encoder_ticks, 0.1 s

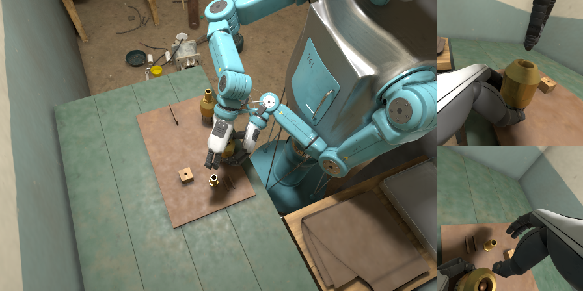R joints 76 7 -84 96 47 -67 42, 449 111 936, -1 -1 -100, 66 75 -1, 64, tips 14 7 124, 24 86 125, 7 86 125. L joints 10 -2 -59 95 -61 -101 153, 409 56 827, 81 -6 -59, -8 -100 0, 42, tips 15 -18 124, 20 -75 126, 4 -76 126. Torso joints 320. Base. Camera 569 457 1664, -15 -45 -88, -96 26 3
2916,2132,1096,3135,2584,1287,2520,64,14,7,124,24,86,125,7,86,125,2158,2026,1373,3127,1350,901,3787,42,15,-18,124,20,-75,126,4,-76,126,320,0,0,2048

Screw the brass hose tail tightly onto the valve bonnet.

2917,2090,1083,2966,2767,1436,2171,64,15,7,124,24,86,125,7,86,125,2157,2027,1373,3129,1350,902,3787,27,21,-56,111,20,-49,118,5,-61,121,321,0,0,2048
